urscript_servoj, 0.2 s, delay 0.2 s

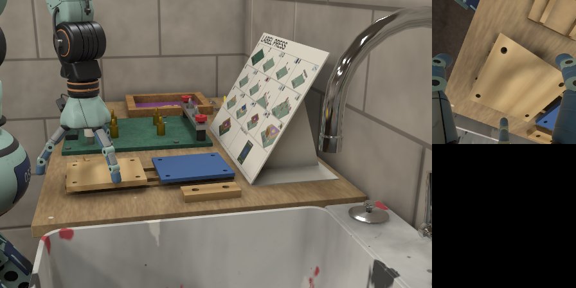R joints 40 14 140 16 20 -58, 218 -199 35, 0 0 -100, 100 6 0, 142, tips 0 -93 140, 81 46 140, -81 46 140. Torso joints 268. Base. Camera 266 -1184 391, 20 93 -30, 98 -21 1
servoj([0.6950, 0.2455, 2.4489, 0.2798, 0.3503, -1.0128])
rq_move(0)
set_thumb([0.000, -0.093, 0.140])
set_index([0.081, 0.046, 0.140])
set_middle([-0.081, 0.046, 0.140])
set_torso([0.268])
set_base([0.000, 0.000, 0.0000])

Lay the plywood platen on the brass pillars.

servoj([0.6889, 0.2865, 2.4514, 0.3156, 0.3072, -1.0441])
set_middle([-0.081, 0.047, 0.140])
